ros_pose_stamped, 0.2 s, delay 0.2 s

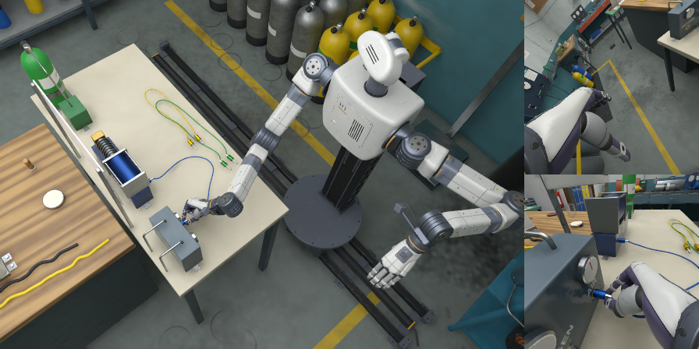R 729 -189 53, 64 -1 -77, -2 -100 0, 0, tips 13 35 124, 17 54 125, 6 44 64, -10 40 58, -21 40 52. L 395 419 320, 0 0 -100, -100 0 0, 96, tips 15 12 123, 21 -106 124, 4 -106 125, -13 -107 122, -28 -104 102. Base. Camera 968 386 1567, -35 -31 -88, -75 65 6
right_pose: {position: {x: 0.7290, y: -0.1894, z: 0.0532}, orientation: {x: 0.941, y: -0.010, z: 0.338, w: 0.003}}
right_gripper: {position: 0.0000}
right_thumb: {thumb_x: 0.0128, thumb_y: 0.0354, thumb_z: 0.1239}
right_index: {index_x: 0.0167, index_y: 0.0542, index_z: 0.1255}
right_middle: {middle_x: 0.0062, middle_y: 0.0440, middle_z: 0.0640}
right_ring: {ring_x: -0.0101, ring_y: 0.0399, ring_z: 0.0576}
right_little: {little_x: -0.0214, little_y: 0.0401, little_z: 0.0523}
left_pose: {position: {x: 0.3953, y: 0.4188, z: 0.3198}, orientation: {x: -0.708, y: 0.707, z: -0.002, w: 0.001}}
left_gripper: {position: 0.0960}
left_thumb: {thumb_x: 0.0150, thumb_y: 0.0120, thumb_z: 0.1231}
left_index: {index_x: 0.0211, index_y: -0.1057, index_z: 0.1242}
left_middle: {middle_x: 0.0040, middle_y: -0.1062, middle_z: 0.1253}
left_ring: {ring_x: -0.0125, ring_y: -0.1069, ring_z: 0.1215}
left_little: {little_x: -0.0281, little_y: -0.1044, little_z: 0.1022}
base: {forward: 0.0000, left: 0.0000, turn_left: 0.000}

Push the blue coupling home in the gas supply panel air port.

right_pose: {position: {x: 0.7289, y: -0.1903, z: 0.0529}, orientation: {x: 0.940, y: -0.006, z: 0.342, w: 0.000}}
right_thumb: {thumb_x: 0.0170, thumb_y: 0.0563, thumb_z: 0.1161}
right_index: {index_x: 0.0200, index_y: 0.0331, index_z: 0.1163}
right_middle: {middle_x: 0.0063, middle_y: 0.0450, middle_z: 0.0622}
right_ring: {ring_x: -0.0102, ring_y: 0.0424, ring_z: 0.0562}
right_little: {little_x: -0.0212, little_y: 0.0409, little_z: 0.0512}
left_pose: {position: {x: 0.4003, y: 0.4194, z: 0.3178}, orientation: {x: -0.708, y: 0.707, z: 0.000, w: -0.001}}
